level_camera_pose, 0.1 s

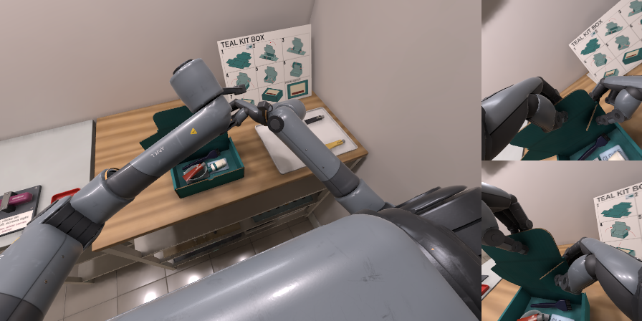R -59 470 454, -80 56 -23, -30 -5 95, 11, tips 16 36 122, 25 62 124, 6 64 125, -14 43 58. L -110 395 437, -5 99 15, 34 15 -93, 0, tips 18 -42 121, 24 -55 124, 6 -56 123, -13 -56 121. Base. Camera 1498, 0 84 55, 100 0 0
R485618363420556477470495595011t500500500i500500500m500500500r500500500 L473599359495599515534515407000t500500500i500500500m500500500r500500500 B500500500

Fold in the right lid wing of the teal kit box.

R490618365421556477470496595023t500490501i501506500m500504499r500499504 L472600360495599514535515407000t504481492i499515493m500504498r500503498
